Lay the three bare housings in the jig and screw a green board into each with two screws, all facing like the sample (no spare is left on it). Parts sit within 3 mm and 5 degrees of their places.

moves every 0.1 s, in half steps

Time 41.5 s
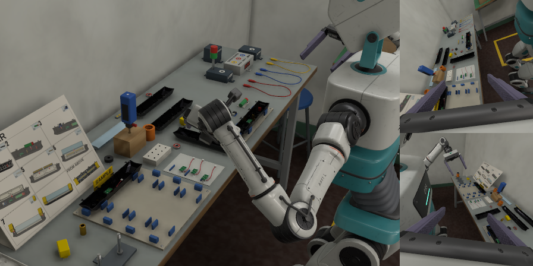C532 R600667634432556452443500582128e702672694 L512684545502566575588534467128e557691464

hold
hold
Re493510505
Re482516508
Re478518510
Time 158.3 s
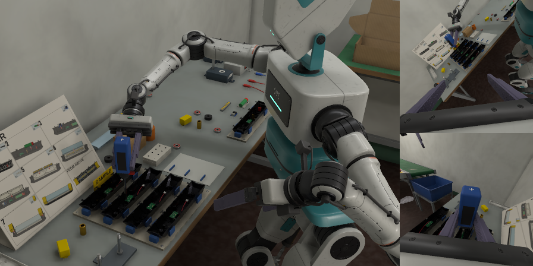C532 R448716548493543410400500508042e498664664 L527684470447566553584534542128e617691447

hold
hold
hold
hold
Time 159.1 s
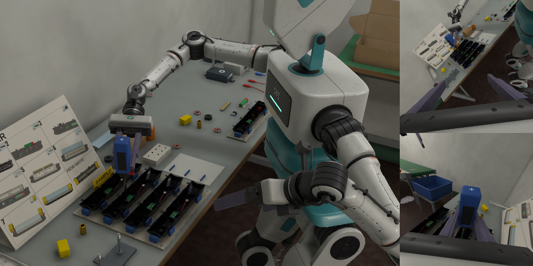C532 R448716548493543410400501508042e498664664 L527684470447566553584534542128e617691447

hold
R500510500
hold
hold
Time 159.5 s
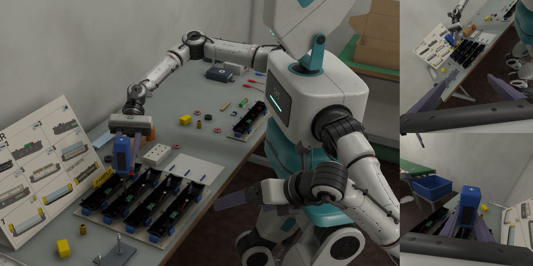C532 R448716548493544410400500508042e498664664 L527684470447566553584534542128e617691447

R502512500
R502514500
R502514500502498498500
R502516500
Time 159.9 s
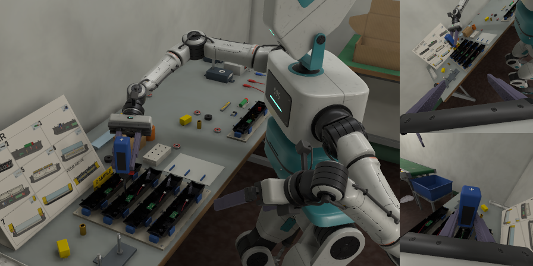C532 R448716548494544410400500507042e498664664 L527684470447566553584534542128e617691447

R504516499
R502518500
R504518499503500496500
R502518498
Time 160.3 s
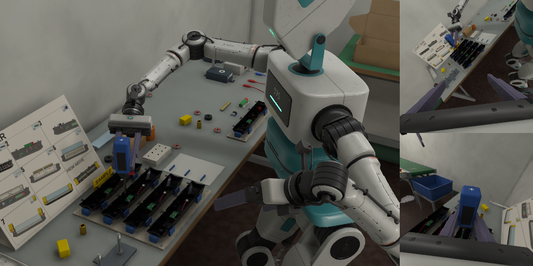C532 R448716548493544411400501508042e498664663 L527684470447566553584534542128e617691447

R502518498
R502518498
R502520498
hold
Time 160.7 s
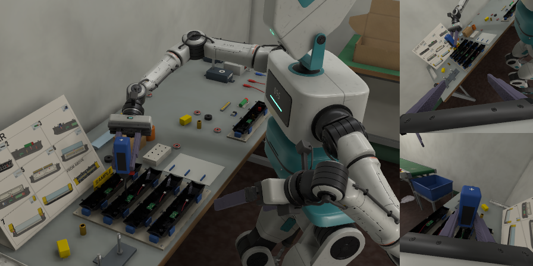C532 R448716548493544411400501508042e498663663 L527684470447566553584534542128e617691447

R502524498
hold
R502526500
R502524498502500498500
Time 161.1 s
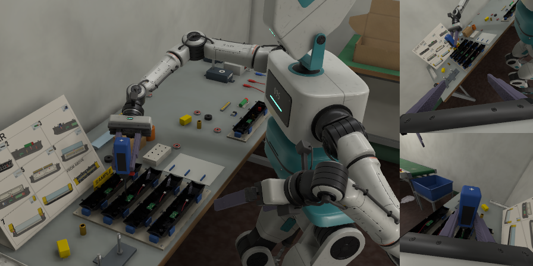C532 R448716548494544410400501507042e498664663 L527684470447566553584534542128e617691447

hold
R504526501
hold
R502528500
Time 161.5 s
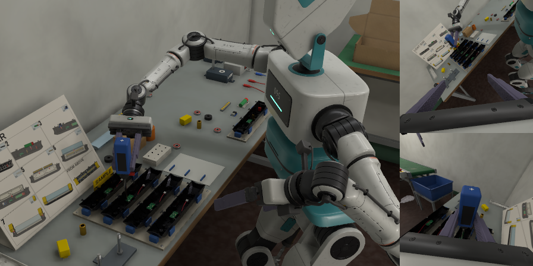C532 R448717548493544410400500507042e498664663 L527684470447566553584534542128e617691447

R502528500505500497500
hold
R504528501
hold
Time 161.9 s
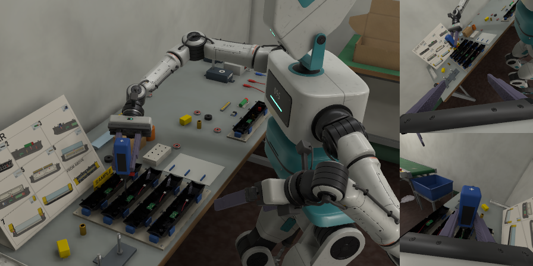C532 R448717548494544411400500507042e498664663 L527684470447566553584534542128e617691447

R504530501
R502532500
hold
hold
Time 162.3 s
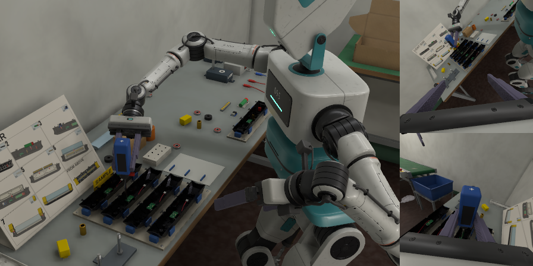C532 R448717548494544411400500507042e498664663 L528684470447566553584534542128e617691447

hold
hold
hold
hold
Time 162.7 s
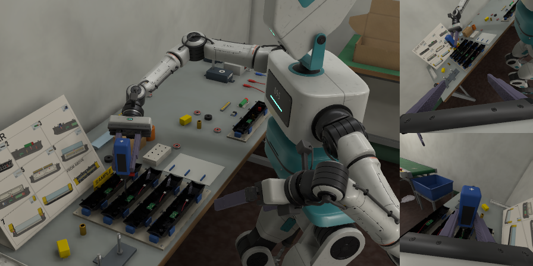C532 R448717548494544411400501507042e498665663 L528684470447566553584534542128e617691447

hold
R496502501
R490474500
R489448506
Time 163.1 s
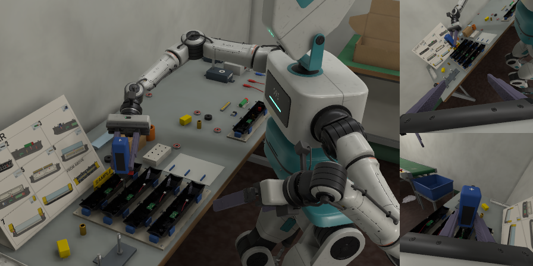C532 R447714548495546411400502507042e498663662 L527685470447566553584534542128e617691447

R494434517500500502500
R513446546498498502500
R527460575
R532472593498498502500
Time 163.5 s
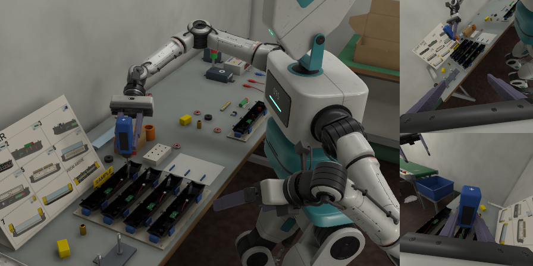C532 R450704561494545411400501507042e502656671 L527684470447566553584534541128e616691447

R532482599
R528492602e554500575
R521500603498500500500e553506566
R517508604498502500500e556516563
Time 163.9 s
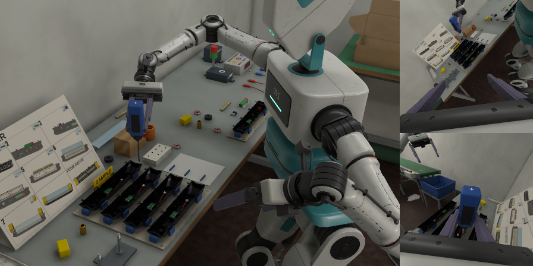C532 R455703583494545411400501507042e514657688 L527684470447566553584534542128e617691447

R515514605498502500500e555522557
R515520603e557522551
R512528597498502500500e551522541
R511532576e537520528
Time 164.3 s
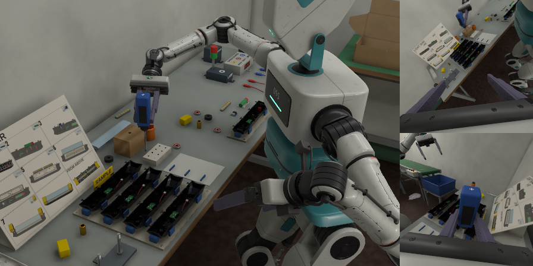C532 R458708604492543410400501509042e526661699 L527684470447566553584534542128e617691447

R511532553500498502500e525514518
R507520526
R502506509500500500500
hold
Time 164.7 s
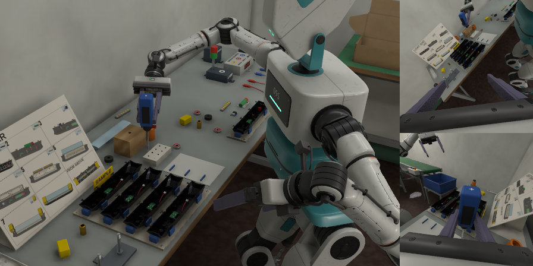C532 R459711609493543410400500508042e530663702 L527684470447566553584534542128e617691447

R500500500
hold
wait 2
R500508500
R500516502
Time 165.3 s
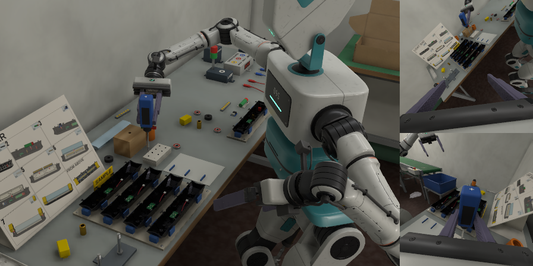C532 R459713609493544410400500508042e529663702 L527684470447566553584534542128e617691447

R500518502
R500514500
R500512500
R502510502
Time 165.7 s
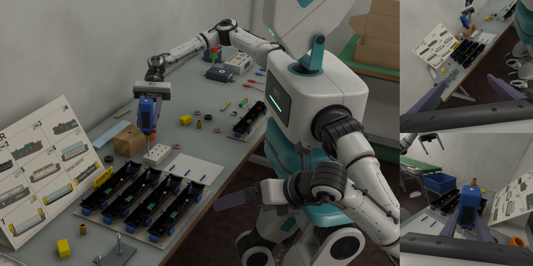C532 R459716610493543410400500508042e529665701 L527684470447566553584534542128e617691447

R502508502
hold
hold
hold
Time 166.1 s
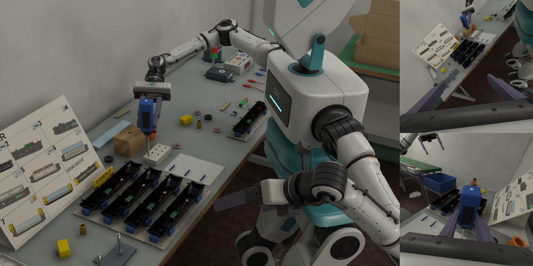C532 R460716610493543410400500508042e529665701 L527684470447566553584534542128e617691447

R502506502
hold
hold
hold
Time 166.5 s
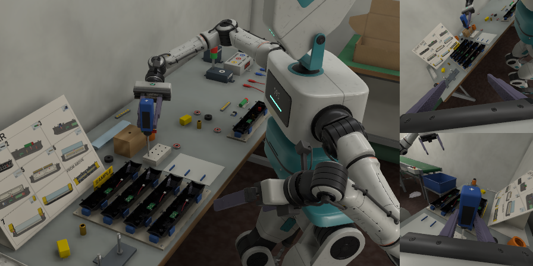C532 R460716610493543410400500508042e529665701 L527684470447566553584534542128e617691447

hold
hold
hold
hold
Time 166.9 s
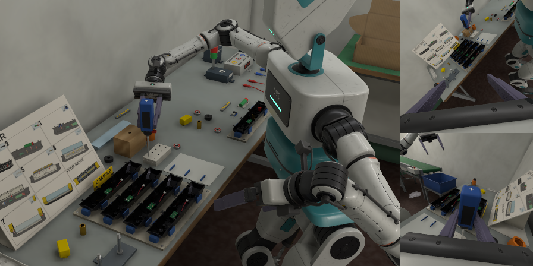C532 R460716610493543410400500508042e529665701 L527684470447566553584534542128e617691447

hold
hold
hold
hold
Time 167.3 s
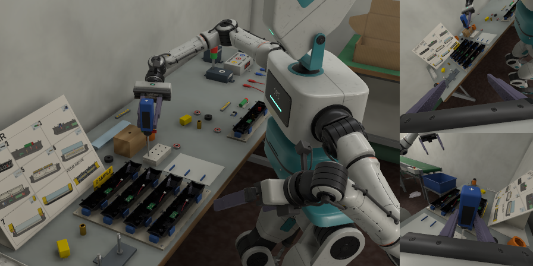C532 R460716610493543410400500508042e529665701 L527684470447566553584534542128e617691447

hold
hold
hold
R500502500
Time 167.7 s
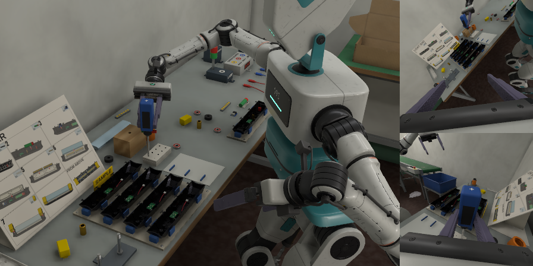C532 R460716610493543410400500508042e529665701 L527684470447566553584534542128e617691447

R498498498
R498496498
R500494500
R500490500
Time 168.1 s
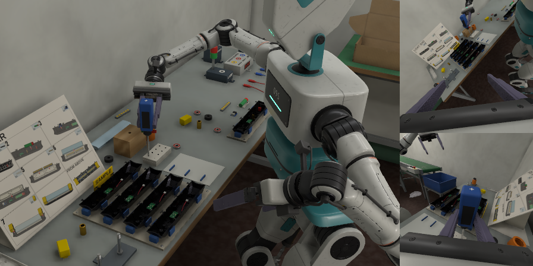C532 R459716610493544410400500508042e529665701 L527684470447566553584534542128e617691447

R500488500
R500486500
R500484500
R500480500
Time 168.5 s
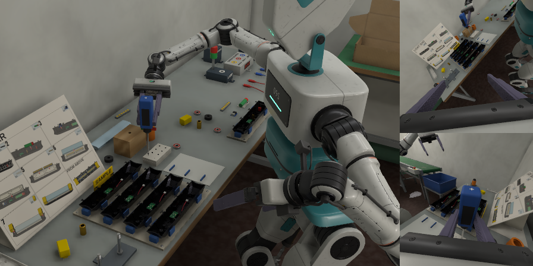C532 R459713610493544410400500508042e529664702 L527684470447566553584534542128e617691447

R500480500
R502486500
hold
hold
hold
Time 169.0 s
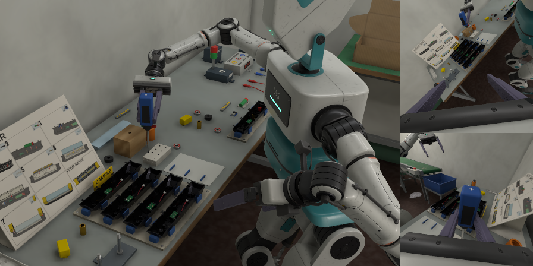C532 R460711610493543410400500508042e530664702 L527684470447566553584534542128e617691447

R496478481
R493458458
R490462432
R486478411e453480463
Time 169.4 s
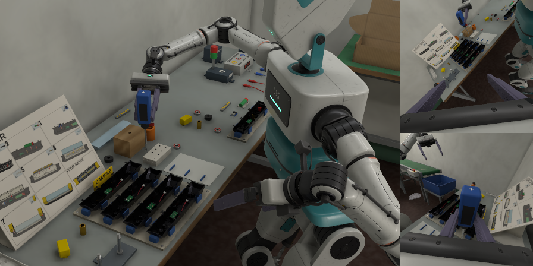C532 R458705601493544410400500508042e526661699 L527684470447566553584534542128e617691447

R486494403e444480454
R484500401
R484506401
R484508403
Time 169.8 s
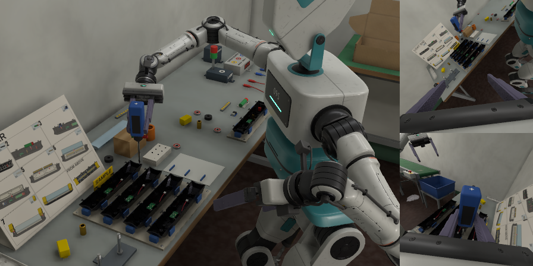C532 R455705579493544410400500507042e514658688 L527684470447566553584534542128e617691447

R484512403
R483512405
R487516416e460498436
R490518432e468504446
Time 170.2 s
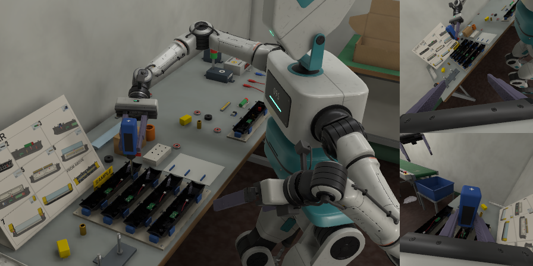C532 R452708559494544410400501507042e503659674 L527685470447566553584534542128e616691447

R492524461
R496530489
R498520500
R500506502
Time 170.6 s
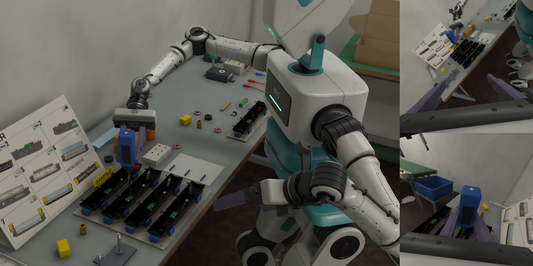C532 R450713553493543410400500508042e501662670 L527685470447566553584534542128e617691447

R500500500
hold
hold
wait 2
R502502502
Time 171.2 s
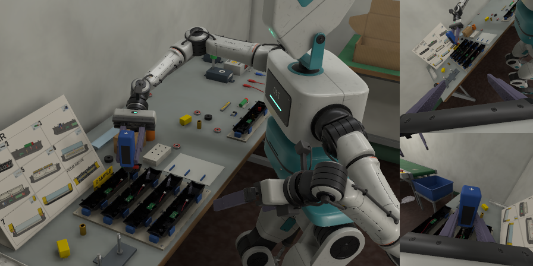C532 R450714553493543410400500508042e501662669 L527684470447566553584534542128e617691447

R501506504502500502500
R499508504
R500506500500500500500
R500504500
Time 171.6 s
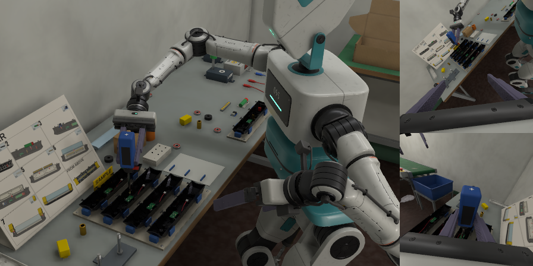C532 R450715554493544410400499508042e501663670 L527684470447566553584534542128e617691447

hold
hold
R500496500
R500490500
